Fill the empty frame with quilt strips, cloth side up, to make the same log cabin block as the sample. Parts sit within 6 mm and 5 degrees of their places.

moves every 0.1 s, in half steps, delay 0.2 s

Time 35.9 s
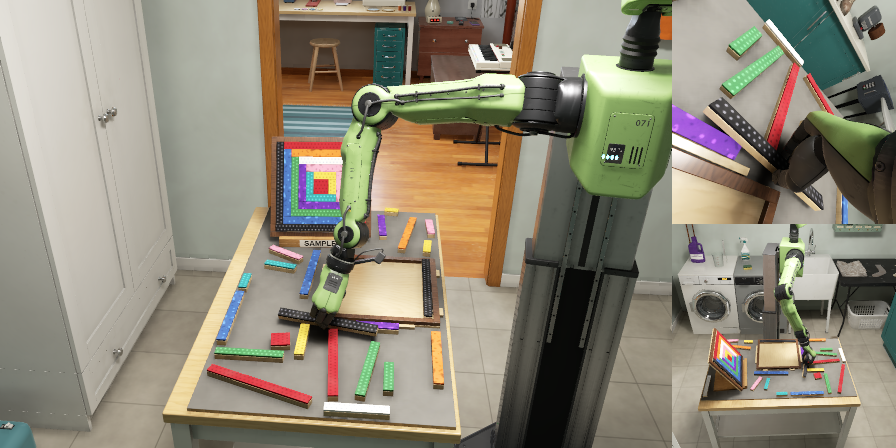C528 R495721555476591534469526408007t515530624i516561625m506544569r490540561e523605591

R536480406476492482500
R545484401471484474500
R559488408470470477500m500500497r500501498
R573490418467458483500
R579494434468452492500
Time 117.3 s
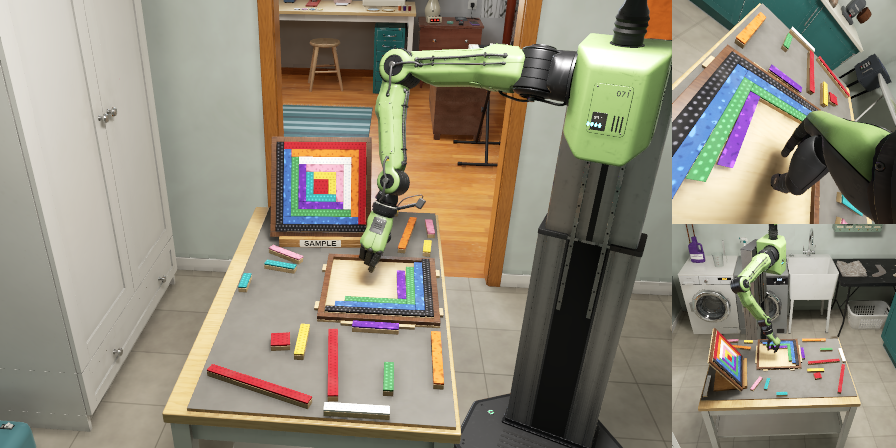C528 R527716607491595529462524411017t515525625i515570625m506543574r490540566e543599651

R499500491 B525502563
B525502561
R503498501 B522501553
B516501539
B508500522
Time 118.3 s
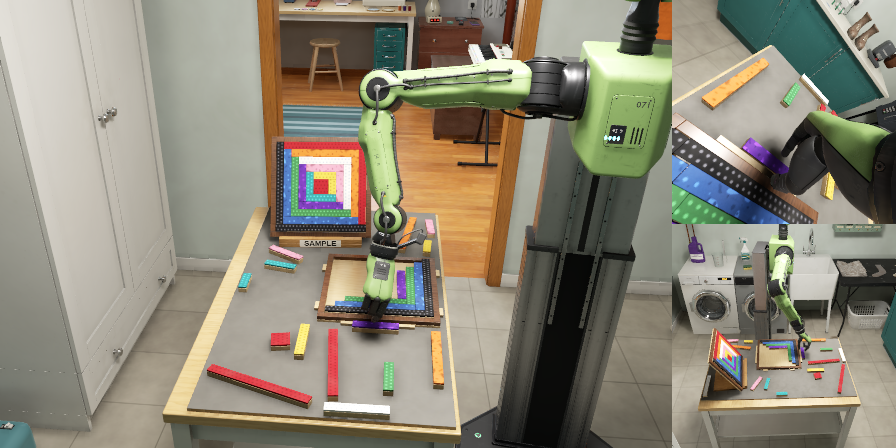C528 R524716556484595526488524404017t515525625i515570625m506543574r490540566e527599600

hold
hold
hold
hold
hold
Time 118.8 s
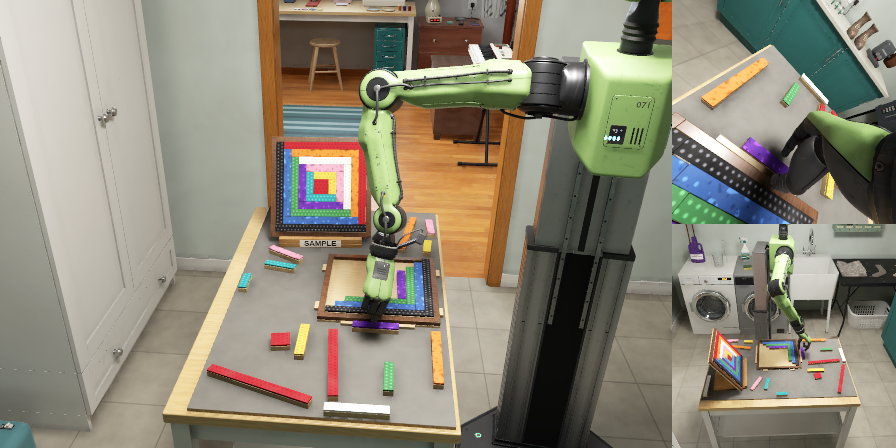C528 R524716556484595526487524404017t515525625i515570625m506543574r490540566e527599601

R498504494493500490500
R497508492483502482500
R497518495473500482500
R499524498467498486500
R503526501473500499500
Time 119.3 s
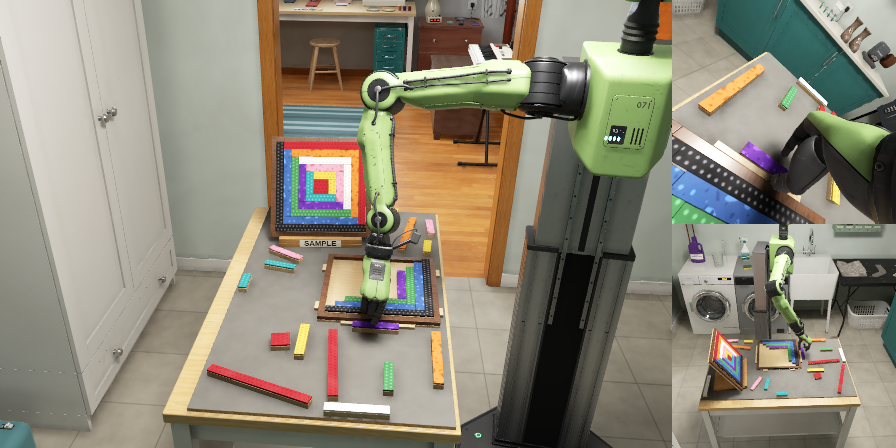C528 R524717554492598518489517402017t515525625i515570625m506543574r490540566e529601604

R504522499486500507500
R504516492492500510500
R501512487494500509500
R498518494494500506500
R494522502495502503500t504507499
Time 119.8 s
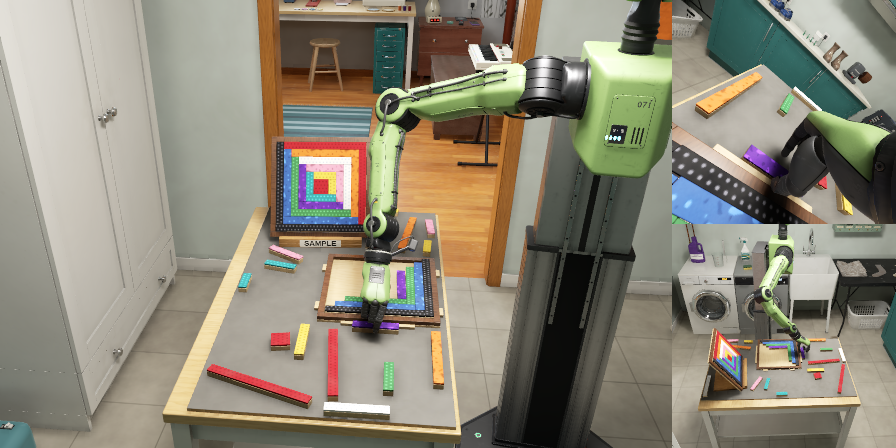C528 R525722553492600501490500401020t513521625i515570625m506543574r490540566e539616619

Rt505510499
R492522506496500501500t507511499
Rt507512500
Rt508513500
Rt509514500
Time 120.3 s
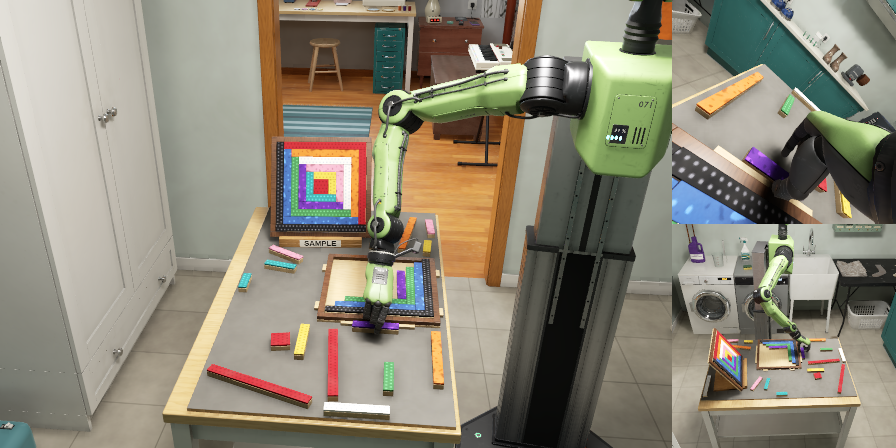C528 R526722552488599501490500401023t511518624i515570625m506543574r490540566e540618620

R491518501t510515499
R491518501493502497500t511515499
Rt511516498
Rt512517498
Rt512517498
R494518499t512518498
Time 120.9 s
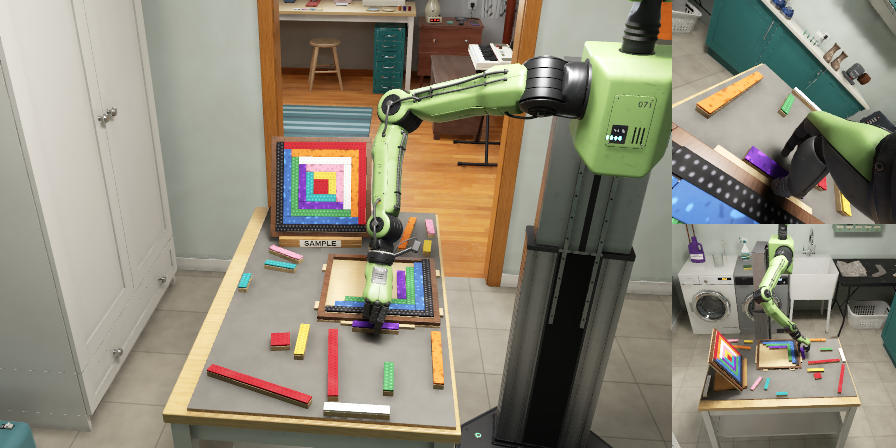C528 R525722553489599502489501401021t512520625i515570625m506543574r490540566e539617619

R494516499t513518497
R494510499t513519497
R495500496e519508514
R497492495t502504499e514500510
R501490497t496494501e508496504
R503494501498500501500t492488502
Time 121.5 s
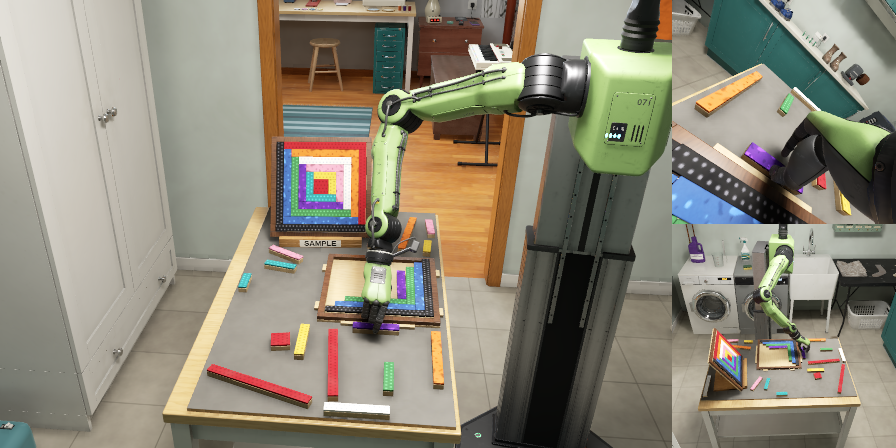C528 R525722553490599500489499401005t523537623i515570625m506543574r490540566e541617620

R501500502t493490501
hold
hold
R503506501499498506500
R507514503499496510500
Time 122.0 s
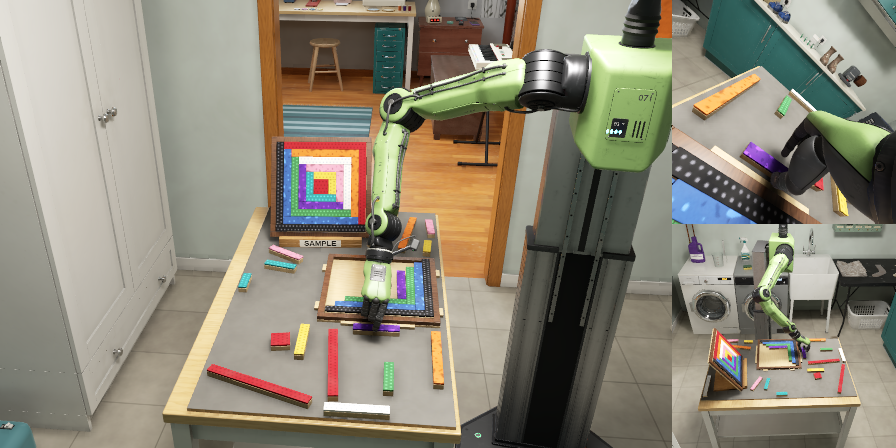C528 R525721552489599499489498401015t516526624i515570625m506543574r490540566e542616621

R506512498499496510500
R503506491498498508500
R500504486497500507500
R498504487498500504500
R501506494498500504500
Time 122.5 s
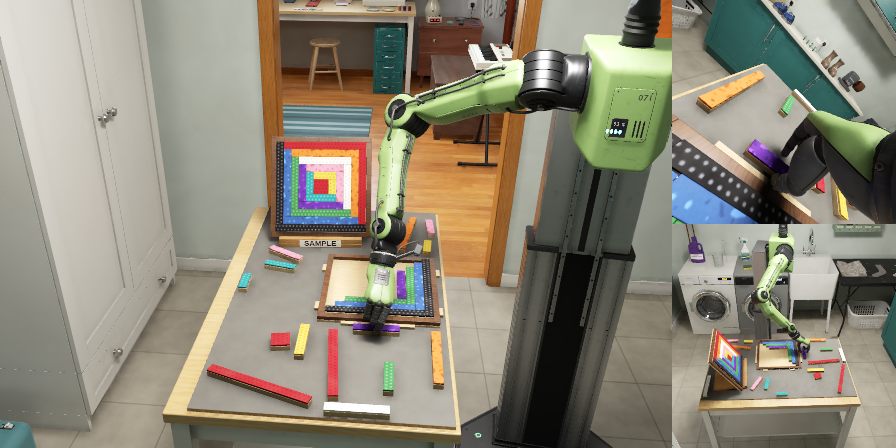C528 R525723552483598498492496400016t515525624i515570625m506543574r490540566e546621623

R502508499
R500506500499500503500
R500502500
hold
hold
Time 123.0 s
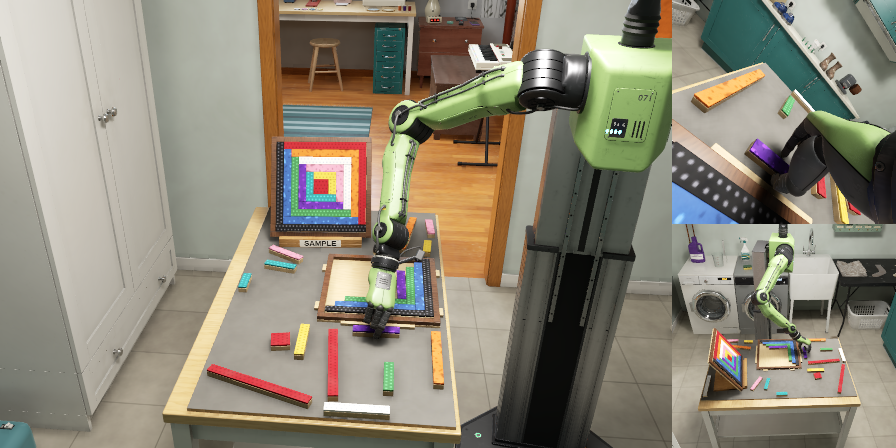C528 R525725550479598496492494400016t515525624i515570625m506543574r490540566e548625624

Rt500504500i500495500
hold
Ri500495500
Rt500503500i501495500
Rt500503500i501495500
Ri501494500
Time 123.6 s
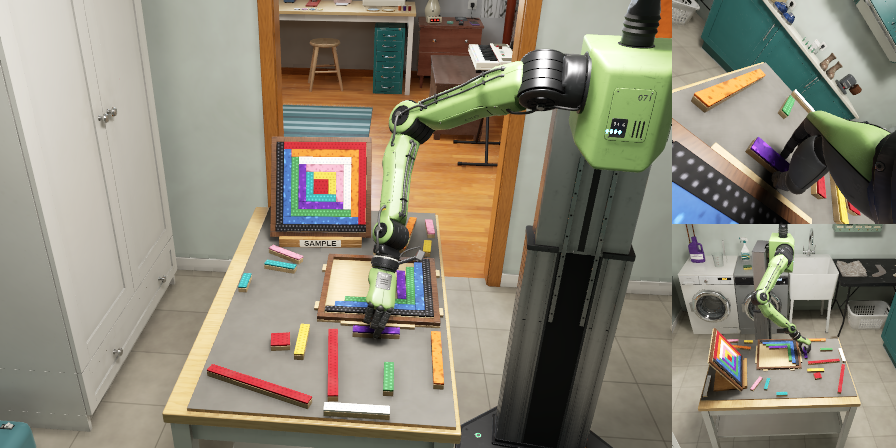C528 R525725550479598496492494400011t515528624i515565625m506543574r490540566e548625624

Rt500504499i500494498
Rt501511497i501489496m500500497r500500497
Rt502517495i503484494
Rm500500497r500500497
R500492500502500499500t501517495i502484495m500500497r500500497
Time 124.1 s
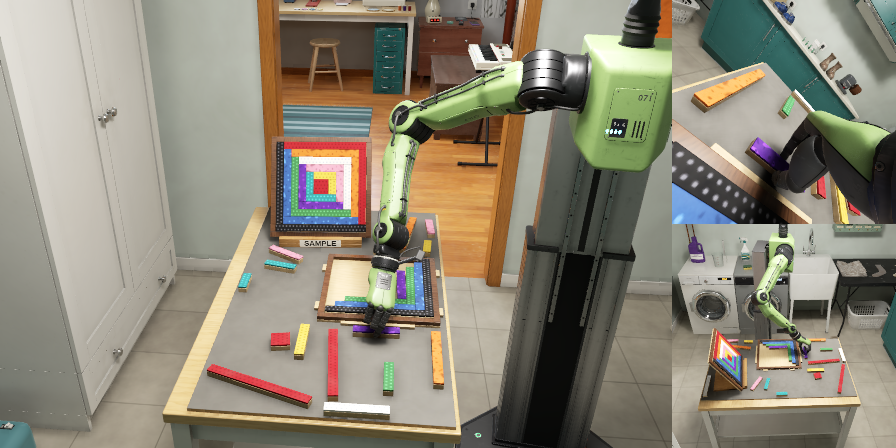C528 R525725550479598496492494400008t515529624i515562625m506543574r490540565e548625624

R500480500505500497500m500500497
R497466488506494498500m500500497r500500497
R488450467504484502500
R477454448492482498500t502517495i503484494m500500497r500501497
R467474436471490493500
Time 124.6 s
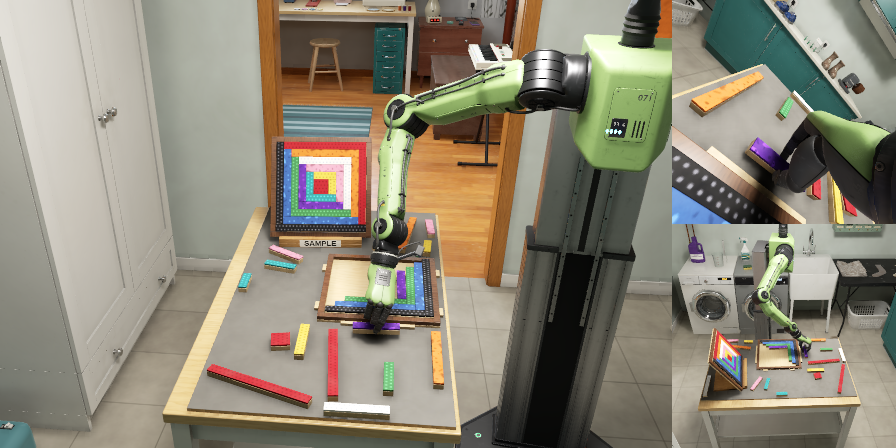C528 R525721549480598499494497400007t515530624i515561625m507544569r490540560e543619622

R467490443463500491500
R478500459468504492500m500500497r500501498
R487504477479504497500
hold
R499500496497500499500m500501499r500501499
